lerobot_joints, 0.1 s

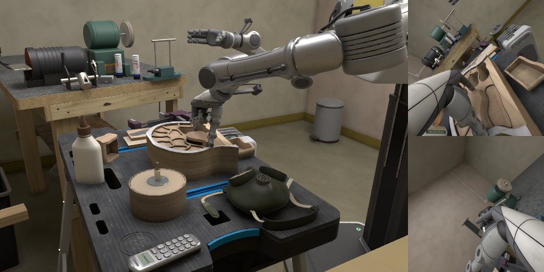R joints 10 40 5 114 -117 27 -109, 625 -241 335, 49 87 1, 87 -49 11, 104, tips 9 -10 133, 25 112 135, 7 113 135, -11 113 131. L joints 62 68 -74 97 -94 34 159, 618 210 103, 18 8 -98, -51 86 -2, 62, tips 10 3 135, 16 -101 136, 7 -49 67, -11 -46 60. Torso joints 694. Camera 604 1146 458, 1 -93 -36, -100 -2 0
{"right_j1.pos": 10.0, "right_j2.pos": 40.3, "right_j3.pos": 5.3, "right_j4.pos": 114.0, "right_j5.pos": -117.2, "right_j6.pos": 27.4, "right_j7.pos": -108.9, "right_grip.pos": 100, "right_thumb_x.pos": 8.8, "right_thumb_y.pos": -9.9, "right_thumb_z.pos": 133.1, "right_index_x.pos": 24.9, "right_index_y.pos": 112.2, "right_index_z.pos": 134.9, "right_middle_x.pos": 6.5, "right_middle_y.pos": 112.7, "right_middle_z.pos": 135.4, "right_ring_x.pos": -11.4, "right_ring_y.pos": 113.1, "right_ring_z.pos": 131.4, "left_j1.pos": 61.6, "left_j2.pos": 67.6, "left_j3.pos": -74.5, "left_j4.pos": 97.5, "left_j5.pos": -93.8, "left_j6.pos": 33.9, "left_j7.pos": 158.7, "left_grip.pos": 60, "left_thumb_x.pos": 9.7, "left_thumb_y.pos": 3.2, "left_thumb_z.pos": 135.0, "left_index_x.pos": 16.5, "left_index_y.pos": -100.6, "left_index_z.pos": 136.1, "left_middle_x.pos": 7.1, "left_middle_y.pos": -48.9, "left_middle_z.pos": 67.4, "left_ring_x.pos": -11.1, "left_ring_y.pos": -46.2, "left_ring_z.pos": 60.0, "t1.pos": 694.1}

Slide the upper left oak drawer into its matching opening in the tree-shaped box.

{"right_j1.pos": 10.0, "right_j2.pos": 40.3, "right_j3.pos": 5.3, "right_j4.pos": 114.0, "right_j5.pos": -117.2, "right_j6.pos": 27.3, "right_j7.pos": -108.9, "right_grip.pos": 100, "right_thumb_x.pos": 8.8, "right_thumb_y.pos": -9.9, "right_thumb_z.pos": 133.1, "right_index_x.pos": 24.9, "right_index_y.pos": 112.2, "right_index_z.pos": 134.9, "right_middle_x.pos": 6.5, "right_middle_y.pos": 112.7, "right_middle_z.pos": 135.4, "right_ring_x.pos": -11.4, "right_ring_y.pos": 113.0, "right_ring_z.pos": 131.4, "left_j1.pos": 61.6, "left_j2.pos": 67.6, "left_j3.pos": -74.5, "left_j4.pos": 97.5, "left_j5.pos": -93.9, "left_j6.pos": 33.8, "left_j7.pos": 158.7, "left_grip.pos": 57, "left_thumb_x.pos": 9.7, "left_thumb_y.pos": 2.2, "left_thumb_z.pos": 135.0, "left_index_x.pos": 16.5, "left_index_y.pos": -101.6, "left_index_z.pos": 136.1, "left_middle_x.pos": 7.2, "left_middle_y.pos": -48.1, "left_middle_z.pos": 68.0, "left_ring_x.pos": -11.4, "left_ring_y.pos": -45.4, "left_ring_z.pos": 60.6, "t1.pos": 694.1}
